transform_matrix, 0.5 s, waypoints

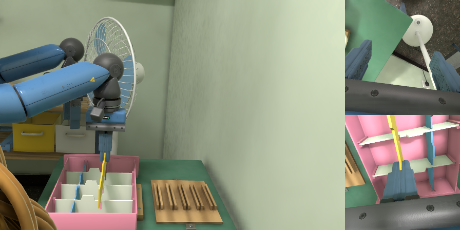R 366 -166 116, 0 0 -100, -94 35 0, 2. L 341 120 129, 0 0 -100, 0 100 0, 94. Base. Camera 110 -971 457, 47 85 -26, 88 -46 8
right matrix: -0.352 -0.936 -0.003 0.366 -0.936 0.352 -0.002 -0.166 0.003 0.002 -1.000 0.116; gripper: 0.002
left matrix: -1.000 0.000 0.000 0.341 0.000 1.000 0.000 0.120 0.000 0.000 -1.000 0.129; gripper: 0.094
base: 0.000 0.000 0.000

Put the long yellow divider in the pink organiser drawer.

right matrix: -0.353 -0.936 -0.002 0.366 -0.936 0.353 -0.002 -0.165 0.003 0.001 -1.000 0.097; gripper: 0.000
